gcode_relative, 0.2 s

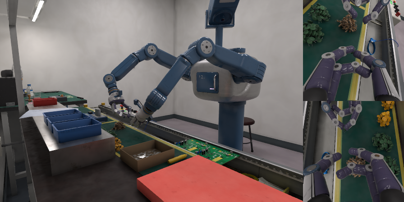R 631 -200 150, -2 57 -82, 100 3 -1, 8, tips 0 -37 139, 12 -3 139, -12 -22 98. L 603 -103 127, -2 -76 -65, -96 -17 23, 0, tips 0 8 143, 12 -6 145, -12 22 98. Camera 1102 716 394, -58 -80 -15, -81 59 -1

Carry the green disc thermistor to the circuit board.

T1 G91 G1 X0.0 Y0.0 Z0.0 A0.0 B0.0 C0.0 S7.9
T2 G91 G1 X0.0 Y-0.5 Z7.2
